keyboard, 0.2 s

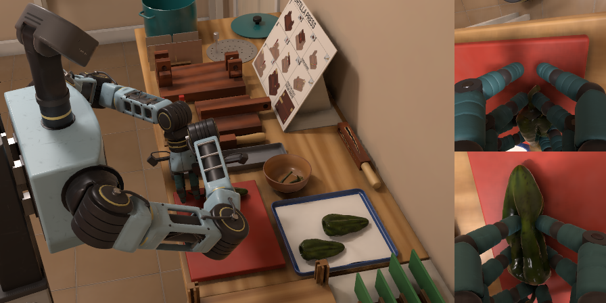R -46 1161 1316, 16 98 13, 8 12 -99, 11, tips 19 -15 128, 19 13 127, -19 16 128, -19 -20 129. L -129 1156 1305, 13 95 -27, -4 28 96, 12, tips 19 14 131, 19 -14 131, -19 -9 131, -19 8 131. Base. Camera 1201, -2 61 79, 100 3 0

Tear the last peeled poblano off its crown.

R> d2 r1 x3 thumb 0 -4 2 index 0 7 2 middle 0 7 3 ring 0 -7 3 L> a3 r2 x1
